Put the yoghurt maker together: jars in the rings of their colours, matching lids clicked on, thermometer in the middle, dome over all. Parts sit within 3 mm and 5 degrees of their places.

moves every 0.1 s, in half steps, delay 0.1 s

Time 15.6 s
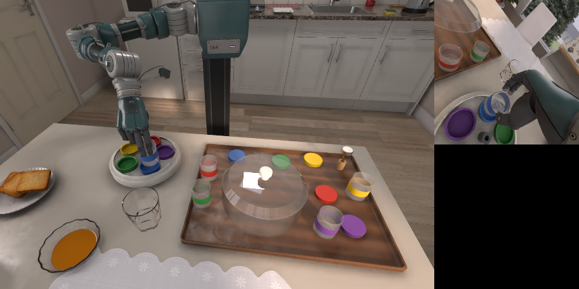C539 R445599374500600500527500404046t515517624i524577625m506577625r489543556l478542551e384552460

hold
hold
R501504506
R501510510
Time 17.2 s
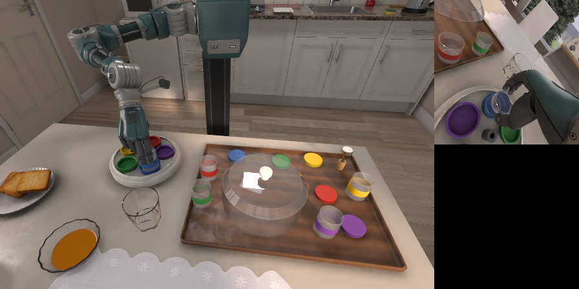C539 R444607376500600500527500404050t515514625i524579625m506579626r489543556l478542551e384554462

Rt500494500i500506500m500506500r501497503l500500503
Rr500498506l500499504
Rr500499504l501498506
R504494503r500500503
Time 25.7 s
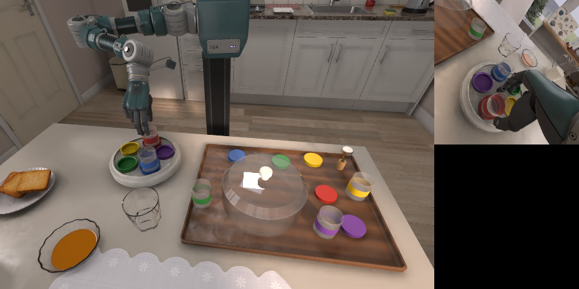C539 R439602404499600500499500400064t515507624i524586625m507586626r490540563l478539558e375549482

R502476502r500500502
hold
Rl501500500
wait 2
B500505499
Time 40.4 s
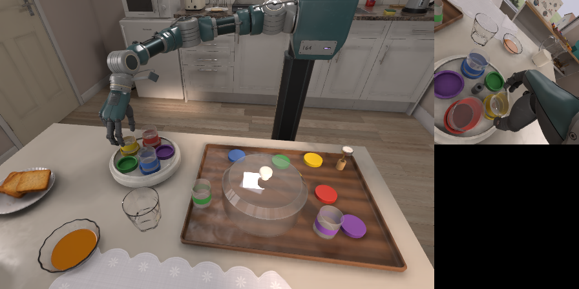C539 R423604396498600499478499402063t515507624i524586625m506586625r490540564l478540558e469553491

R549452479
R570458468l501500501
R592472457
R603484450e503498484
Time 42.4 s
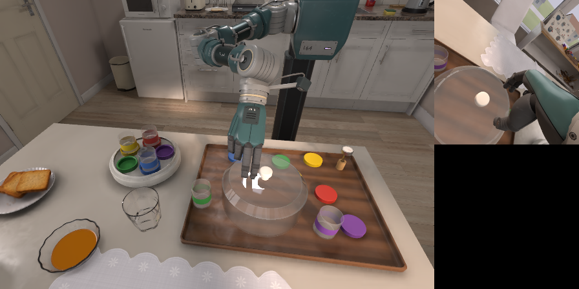C539 R519591347499600500478500403063t515507624i524586625m506586625r490540566l479540559e488555448

R607514450e572500434
R605522450
R605528450
R606536452
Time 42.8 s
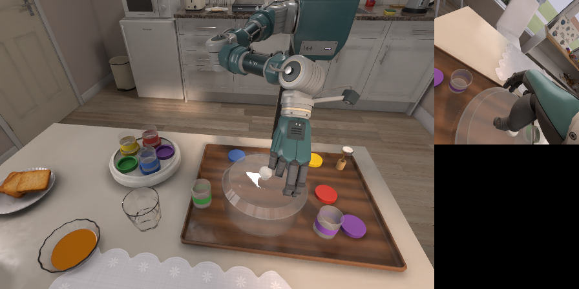C539 R540595337500600500478500403063t515507624i524586625m506586625r490540566l479540559e503555434

R598538455
R586536459
R566528470
R545520482
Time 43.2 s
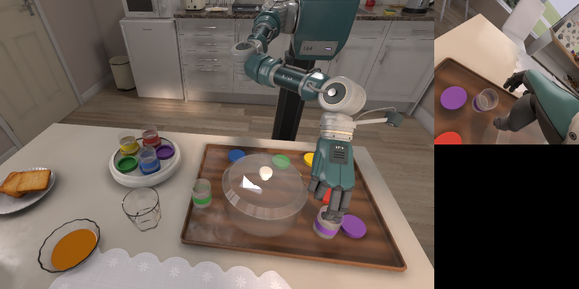C539 R558603327500600500478500403063t515507624i524586625m506586625r490540566l479540559e521558425

R526510491
hold
hold
hold
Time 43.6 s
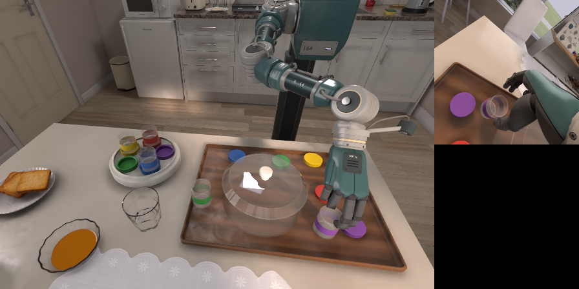C539 R563605325500600500478500403063t515507624i524586625m506586625r490540566l479540559e528559422

hold
R502498502
hold
R500504502
R500516504
R498530504500498500500
R498536504e502512502
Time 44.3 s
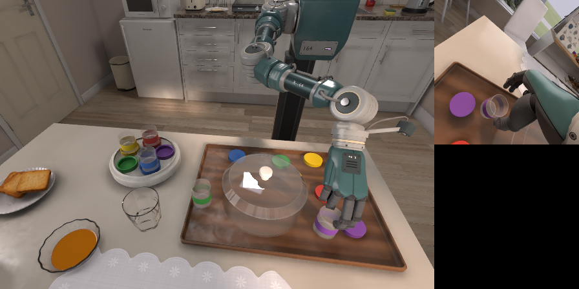C539 R563605325500600500478500403063t515507624i524586625m506586625r490540566l479540559e528559423

R500532504t500506500i500494500m500495500
R502522504t500511500i500489500m500489500
R502512502t500512500i500488500m500488500
R502504502t500501500i500499500m501500500
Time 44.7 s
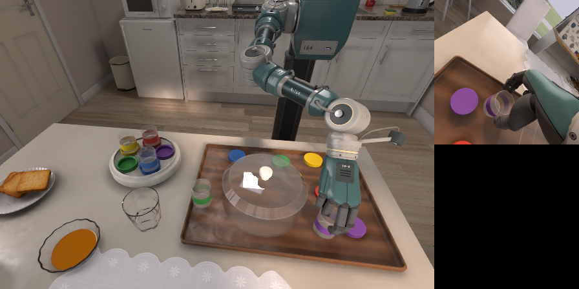C539 R562612326500600500478500402058t515510624i524583625m506583625r490540566l479540559e528562423

Rt500504500i499500500m500500499r500500499l500500499
Rt501509499i499499500m500498499r500500497l500500497
Rt501512498i499494499m500494499
Rr500500497
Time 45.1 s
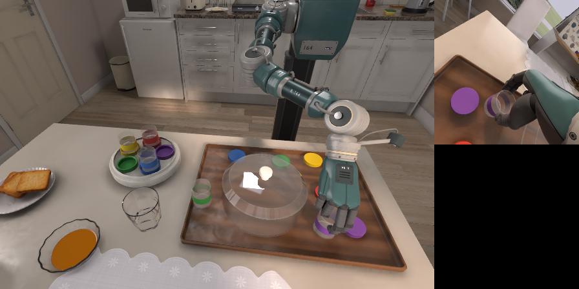C539 R562613326500600500478500402047t515516625i523577625m506579625r490540565l479540558e528562423

Rt500510498i500493499m500492499r500500497l501501498
Rt500511499l501501498
Rm500493499r500500497l501501498
Rr500501497l500500498
hold
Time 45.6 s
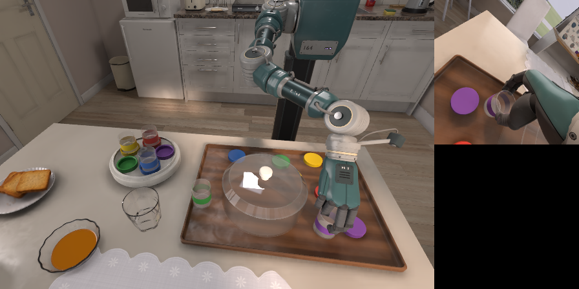C539 R562613326500600500478500402045t515516624i524576625m506577625r490540561l479541555e528562423

Rm500494499r500501497l500500498
hold
R500500502
Rr500501499l500501499
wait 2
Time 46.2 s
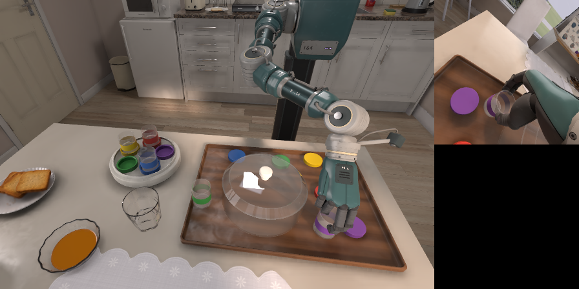C539 R562613326500600500478500402045t515516624i524575625m506577625r490542557l478541552e528562423

R500490504r499501499l500500499
R500474504500502500500
R496446504
R494422506500502500500
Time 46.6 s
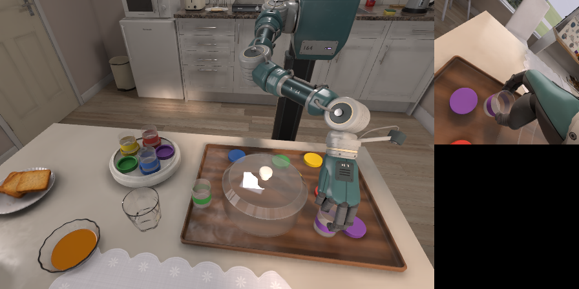C539 R562611326500600500478500402045t515516625i524575625m507577625r490543556l478542551e527561423

R487400511500504500500
R479394515500508500500e478452501
R463404526500514500500e464452508
R446422535500518500500
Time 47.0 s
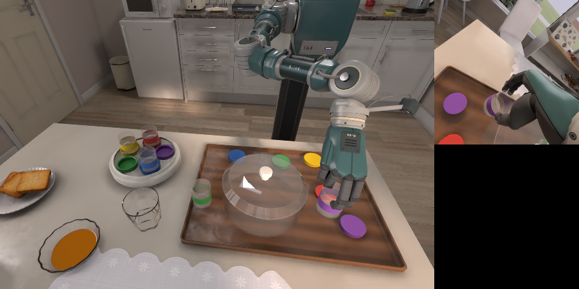C539 R558591328500600500474500403045t515516625i524575625m507577625r489543556l478542551e523554423

R426444546500522500500
R413460555500528500500
R403474561500530500500
R401482562500532500500
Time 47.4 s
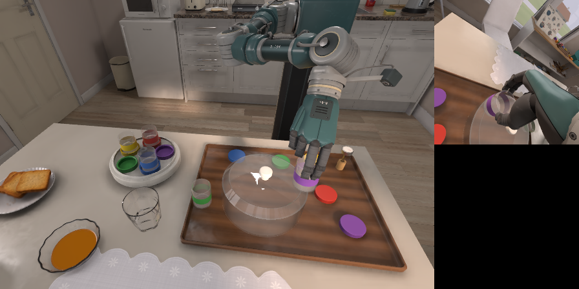C539 R543581337500600499458499409045t515516625i524575625m507577625r489543556l478542551e511549428

R399490562502532500500e435498548
R401498562502532500500e437498552
R399506564502532500500e439504555
R401514564500532500500e445508553
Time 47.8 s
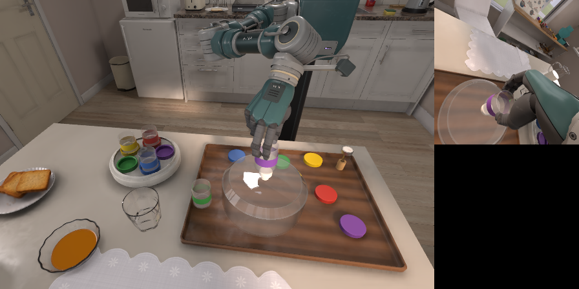C539 R523579349500600499440500420045t515516625i524575625m507577625r489543556l478542551e497548438

R401520562500532502500e447512559
R403526561502530502500e453512557
R403530561502530500500e455512561
R403532561500530500500e457510562
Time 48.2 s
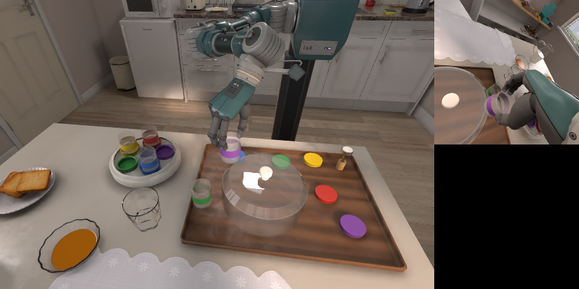C539 R505583360500600500425500433045t515516625i524575625m507577625r489543556l478542551e486550450

R401532560500530500500e461508562
R403530559500530500500
R403532561500532500500
R403532561500532500500
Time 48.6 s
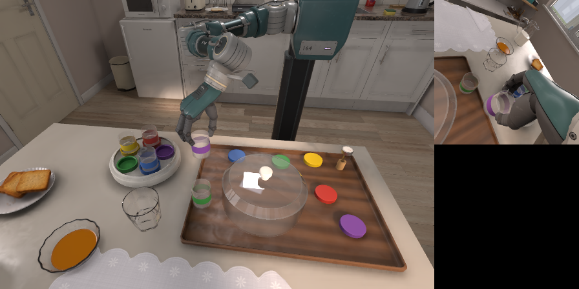C539 R482590373500600500412500453045t515516625i524575625m507577625r489543556l478542551e478552462

R401532562500532502500
R403528559500530502500
R413526555500528500500
R427522548500524500500
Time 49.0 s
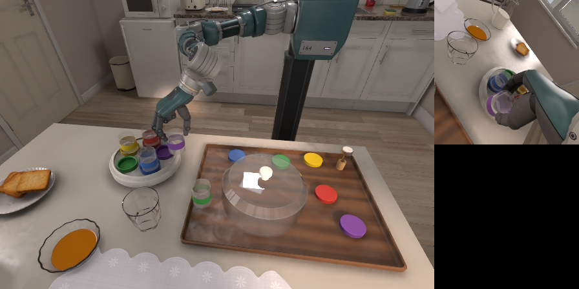C539 R465596384500600499405500470045t515516625i524575625m507577625r489543556l478542551e473553473

R448516535500518500500e493496520
R469510522502510502500e497494510
R487504511
hold
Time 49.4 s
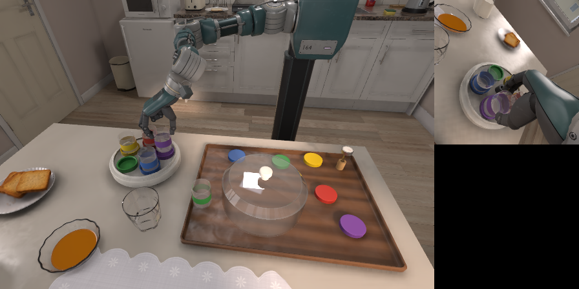C539 R453600391500600500401500483045t515516625i524575625m507577625r489543556l478542551e472553479

R502498502
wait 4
R504498500
hold
hold
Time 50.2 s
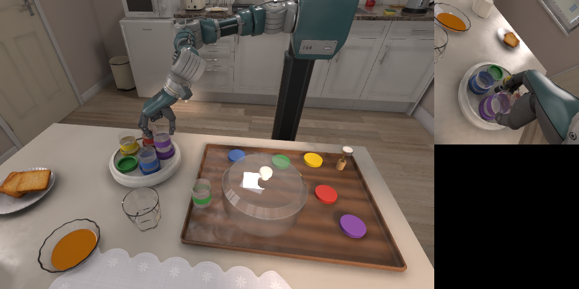C539 R453600391500600500401500483045t515516625i524575625m507577625r489543556l478542551e472553479

hold
R500504502502500500500
R498512502504500500500
R500520502
R500520502502500500500
R500518502
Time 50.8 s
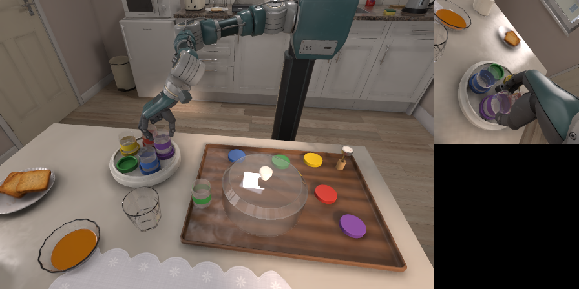C539 R452602391500600502401500483045t515516625i524575625m507577625r489543556l478542551e472553478

R502514502t501509499i499497500m500495499
R502512502t500503500i500499500m500498500
R502506502t500499500i500501500m500501500
R502502502t500499500i500501500m500501500
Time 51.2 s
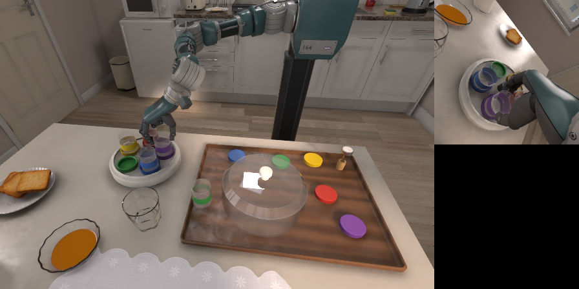C539 R452606391500600503401501483045t515516625i524576625m507577625r489543556l478542551e472554478

Rt500498500i500502500m500502500
Rt500498500i500503500m500503500
Rt500495500i500506500m500506500r500499501l500499501
Rt500494500i500508500m500506500r501497503
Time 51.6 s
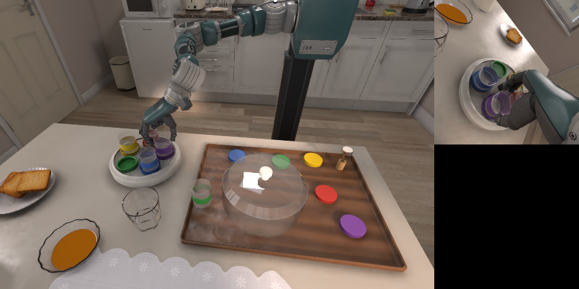C539 R452607391500600503401500483051t515513625i524579625m507580625r489543556l478542551e472555478

Rr500498506l501498505
Rl501499504
R502492502r500500503
R504482500r500500502l501499503
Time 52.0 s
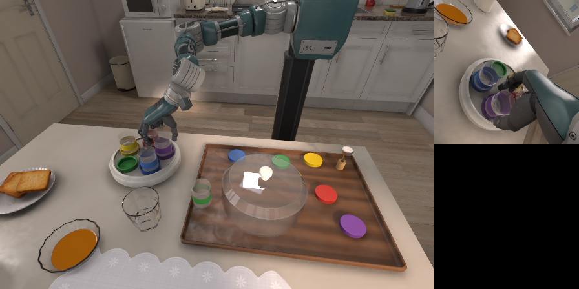C539 R452607391500600503401500483062t515508625i524586625m507585625r490540561l478539555e472555478

R508470494500498500500r500500502
R515458485500494500500r500500502l501499503
R526456471498488500500r500500502
R539462452498480500500r500500502
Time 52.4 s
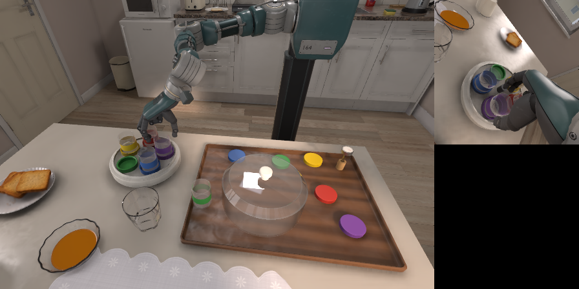C539 R453602390500600503402501482063t515508625i524586625m507585625r490540563l479538558e472554477

R553480435500472500500r500500502l500501501
R562500420500468500500
R567514414498464500500e527506440
R569520414498464500500
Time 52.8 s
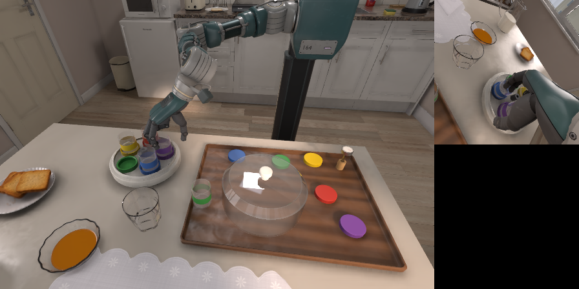C539 R464598375500600502407501462063t515508625i524586625m507585625r490540566l479539559e476554468

R569516414498464500500
R571518414498464500500
R566518418498466500500
R558516429498470500500
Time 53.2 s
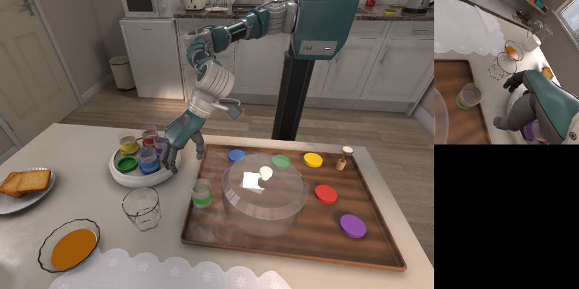C539 R477602358500600501420501440063t515508625i524586625m507585625r490540566l479539559e483556456

R543510448498476500500
R530506466498484500500
R517502483498492500500
R510500493
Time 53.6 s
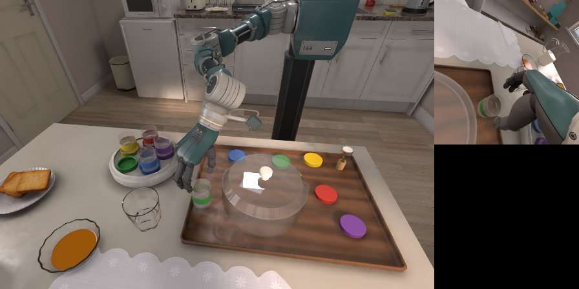C539 R485604348500600501429500430063t515508625i524586625m507585625r490540566l479539559e489558448

hold
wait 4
R500498502
hold
hold
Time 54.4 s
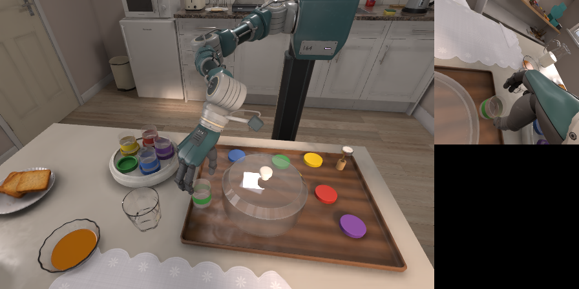C539 R485605347500600500430500429063t515508625i524586625m507585625r490540566l479539559e490558447

hold
R504510506
R504524508
R504534508
R502532504t500502500i500497500m500497500
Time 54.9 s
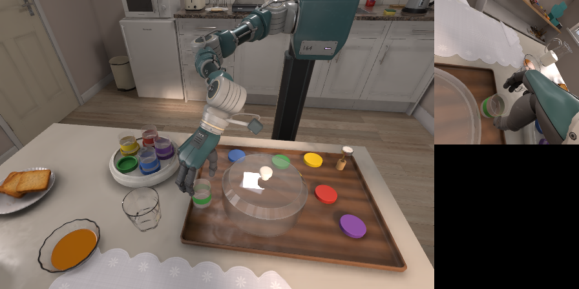C539 R486607348500600500430500429063t515508625i524586625m507585625r490540566l479539559e489559448

R502526502t500507500i500492500m500492500
R502518502t500511500i500488500m500488500
R504508502t500511500i500489500m500489500
Rt500508500i500495500m500495500
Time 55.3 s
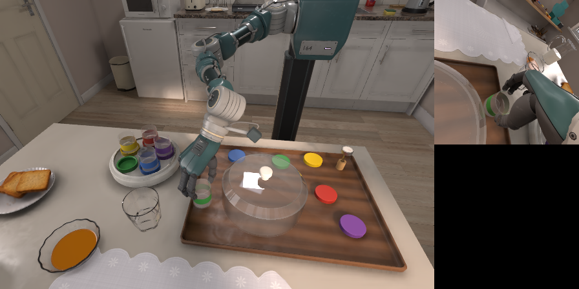C539 R485613348500600500430500429047t515514625i524577626m507577626r490540566l479539559e490561448

Rt500501499i499500499m500499499
Rt501506499i499498500m500497499r500500499l500500499
Rt501510498i499495499m499494498r500500497l500500497
Rt501511499l501500497
Rt501512499i500493499m500492499r500500497
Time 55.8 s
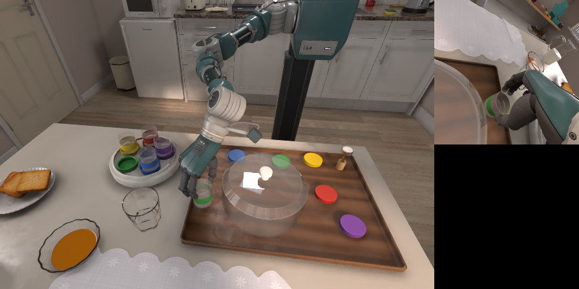C539 R486613348500600500430500429046t515515624i524576625m506576625r490540564l479539558e490562448

Rr500500497l501501498
Rl500500498
Rr500500497l500500498
Rr500500497l500500498
R502494502e500492498
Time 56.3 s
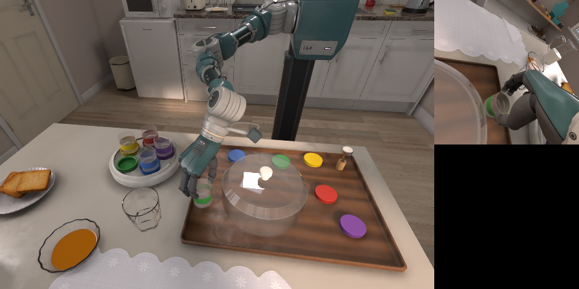C539 R486613348500600500430500429045t515515624i524575625m507575626r490540560l479540554e490562448

R502484502r500501497l500501498
R496464504
R490444507
R475430515i499495499r500501499l500501499
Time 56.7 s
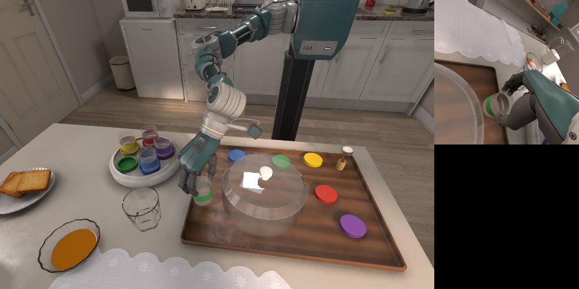C539 R485609348500600500430500429045t515515625i524574625m507575626r490541557l478541552e489560448

R457426524
R436434536
R420442542r499501499
R410452547
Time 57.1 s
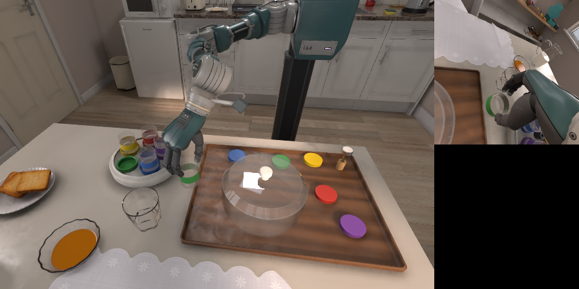C539 R475596353500600500430500429045t515515625i524575625m507575626r490541557l478541551e485555453

R407456549e469474548
R405458551e472478542
R403460551e476480541
R403466551
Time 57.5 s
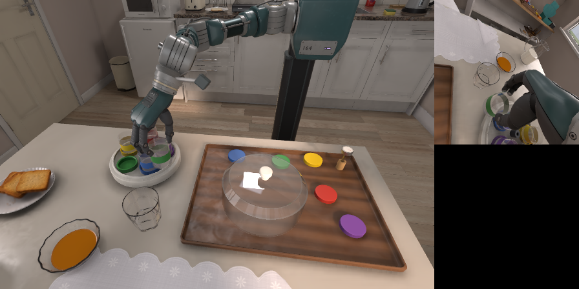C539 R456587363500600500430500429045t515515625i524575625m507575626r490542556l478541551e478550462

R403470551
R407480551
R412492547
R428516540500500500500
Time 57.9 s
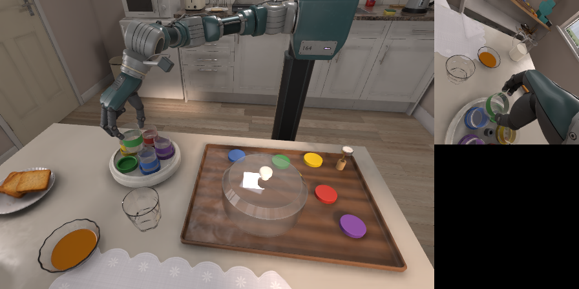C539 R439583371500600500430500429045t515515625i524575625m507575626r490542556l478541551e475548469

R448544529
R469566520
R483578513
R492568508
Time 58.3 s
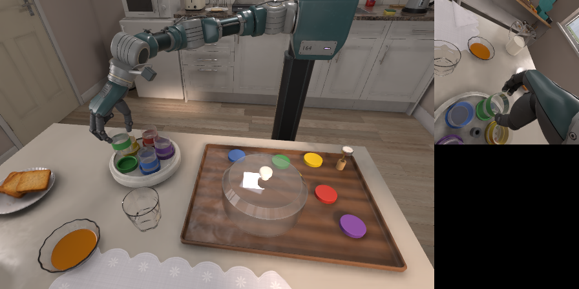C539 R426592378500600500430500429045t515515625i524575625m507575626r490542556l478541551e474550472

R498548504
R502524502
R504510502
hold
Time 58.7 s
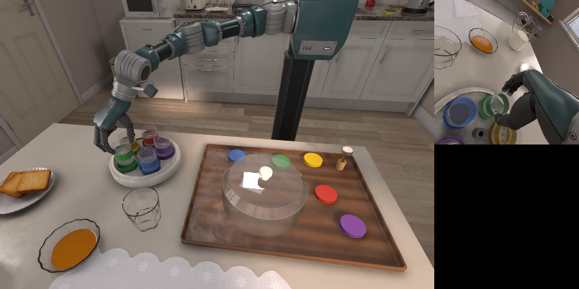C539 R425601378500600500430500429045t515515625i524575625m507575626r490542556l478541551e474554473

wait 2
R502502502502500502500
R502506500504500504500
R504514498
R504516500502500504500
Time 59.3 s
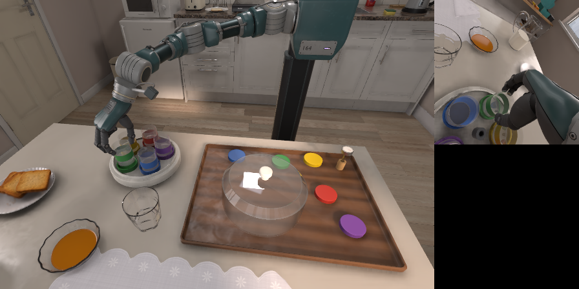C539 R425602378499600501430500429045t515515625i524575625m507575626r490542556l478541551e474554473

R504518502500500502500
R504516502t500510499i500496500m500495499r500501500
R504510500t500503500i500499500m500498500
R504506500t500499500i500501500m500501500r500499500
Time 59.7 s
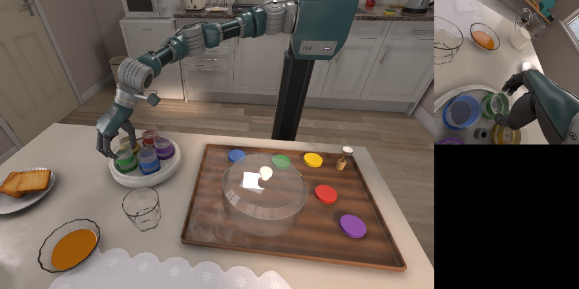C539 R425606378497600502430500429045t515515625i524575625m507575626r490542556l478541551e474555472

Rt500499500i500501500m500501500r500499500
Rt500498500i500502500m500502500
Rt500498500i500503500m500503500
Rt500495500i500507500m500507500r500500501l500499501
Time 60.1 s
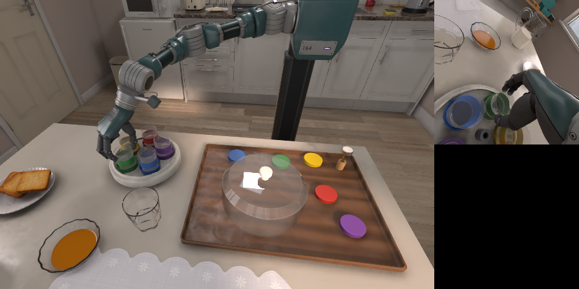C539 R425607377498600502430500429050t515512625i524576625m507577626r490542556l478541551e474556472

Rt500494500i500509500m500509500r500499502l500499504
Rt500496500m500507499r500499506l500499503
Rt500499500m500503499r500499504l501499506
R504492502l501499504
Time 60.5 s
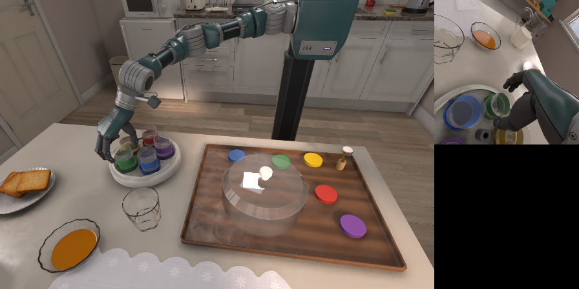C539 R426607377498600502430500429063t515507625i524585625m507585626r490541559l478540554e474556472

R508482502r500500502l501499504
R520468499500498500500r500500502e498486502
R538456496500494500500r500500502e496484506
R562454493500490500500t500498500i500503500m500502500r500500502e495486512
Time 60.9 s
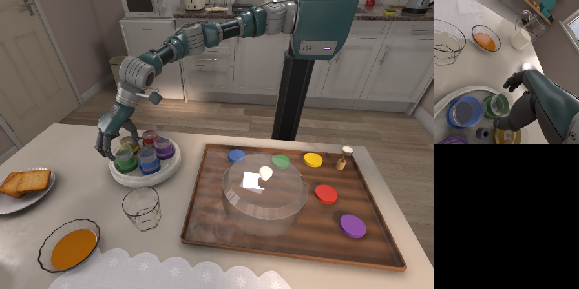C539 R428603377498600502431500428063t515508625i524586625m507586625r490540563l479539559e474555472

R585460487500486498500r500500502e495488510
R605474484500482498500r500500502
R615482482500482498500
R619490481500482498500
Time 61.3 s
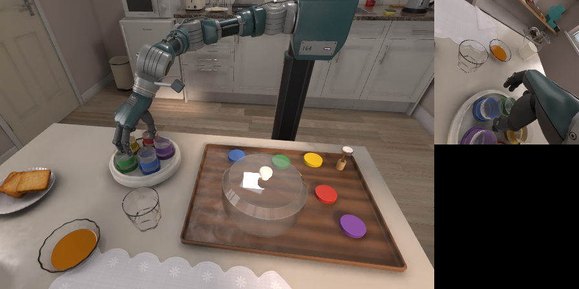C539 R442597375498600501437500422067t515506625i524588625m507588625r490540565l479539559e473552475

R621492481500480498500
R621492481500480500500
R621490481500480500500
R621490479500480498500e511500473
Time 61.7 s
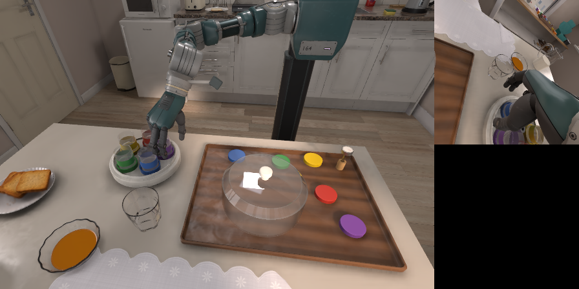C539 R465595371498600501448500415067t515506625i524589625m507588625r490540566l479539559e473553474

R621492479500480498500
R621492481500480498500
R621492481500482498500
R621490481500482498500
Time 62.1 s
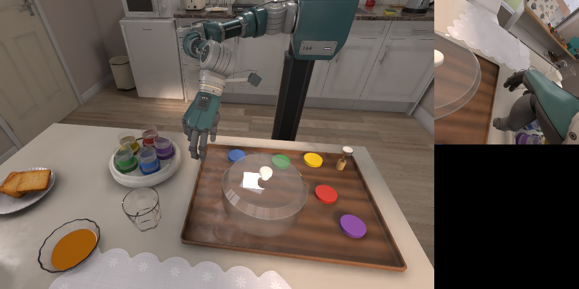C539 R489594366498600501460500408067t515506625i524589625m507588625r490540566l479539559e476553468

R621490481500480500500
R621490481500480500500e531498446
R621492481500480500500
R619494479500480498500
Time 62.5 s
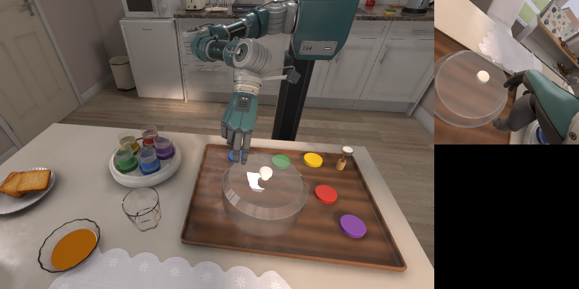C539 R516592362499600501474500404067t515506625i524589625m507588625r490540566l479539559e481555458

R619500481500480498500
R617506482500482500500
R617516482500482500500
R613530482500482500500e551514451
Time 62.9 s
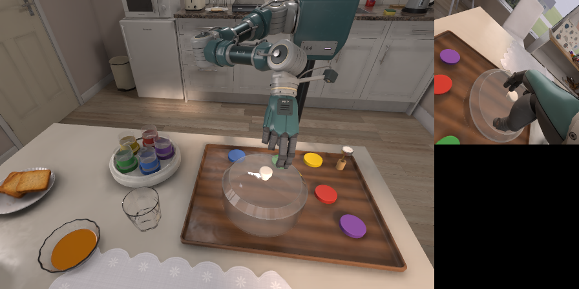C539 R539593357499600501487501401067t515506625i524589625m507588625r490540566l479539559e490556447

R605544484498482498500e550518457
R597558487498484498500
R588574489498486500500
R578578490500488500500
